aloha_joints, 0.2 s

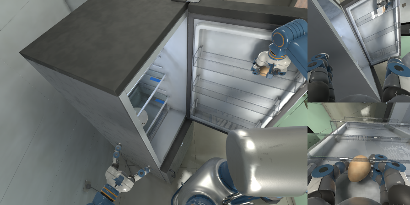R joints 4 -25 -11 93 -36 95 -43, 206 -457 585, 9 -25 -97, 94 33 0, 37, tips 0 -30 115, 16 28 117, -16 30 117. L joints 18 -10 -15 124 60 89 -55, 327 202 532, 32 -94 -12, -89 -26 -36, 115, tips 0 72 116, 15 -71 117, -15 -71 117. Torso joints 254. Camera 71 181 1168, 51 -27 -82, -64 -75 -15
[0.306, -0.167, -0.270, 2.158, 1.043, 1.546, -0.960, 1.00, 0.000, 0.072, 0.116, 0.015, -0.071, 0.117, -0.015, -0.071, 0.117, 0.065, -0.430, -0.186, 1.625, -0.633, 1.651, -0.742, 0.32, 0.000, -0.030, 0.115, 0.016, 0.028, 0.117, -0.016, 0.030, 0.117, 0.254]

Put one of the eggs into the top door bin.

[0.306, -0.166, -0.270, 2.158, 1.043, 1.546, -0.960, 1.00, 0.000, 0.072, 0.116, 0.015, -0.071, 0.117, -0.015, -0.071, 0.117, 0.067, -0.435, -0.190, 1.628, -0.635, 1.650, -0.747, 0.35, 0.000, -0.032, 0.115, 0.016, 0.030, 0.117, -0.015, 0.032, 0.117, 0.254]
